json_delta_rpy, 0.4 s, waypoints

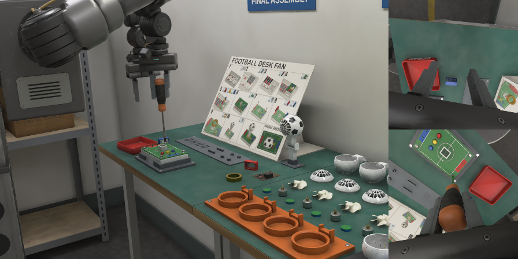R 402 89 199, 0 0 -100, -88 48 0, 29. L 411 310 152, 0 0 -100, 100 0 0, 48. Base. Camera -32 -1339 469, 34 91 -25, 93 -37 -6

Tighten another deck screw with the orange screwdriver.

{"right": {"position": {"x": 0.9, "y": -0.1, "z": 6.1}, "rotation": {"roll": 0.3, "pitch": 0.1, "yaw": 4.6}, "grip": 0.19}, "left": {"position": {"x": 0.5, "y": -0.1, "z": 0.0}}}
